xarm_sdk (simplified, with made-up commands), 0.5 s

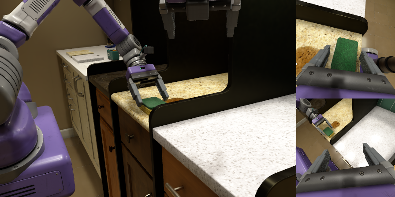R 403 -267 278, 44 61 -66, 80 -60 -1, 94. L 452 76 40, 3 -73 -68, -100 -4 0, 84. Camera 104 -705 318, 37 88 -31, 91 -41 -6
right.set_servo_cartesian([402.8, -266.9, 277.9, -178.9, -48.5, 52.6])
right.set_gripper_position(850)
left.set_servo_cartesian([452.2, 76.4, 39.8, 179.7, -47.1, -87.2])
left.set_gripper_position(763)

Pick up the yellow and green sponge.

right.set_servo_cartesian([402.7, -267.0, 277.9, -178.9, -48.5, 52.6])
left.set_servo_cartesian([451.9, 72.6, 30.1, 179.8, -47.1, -87.4])
left.set_gripper_position(424)
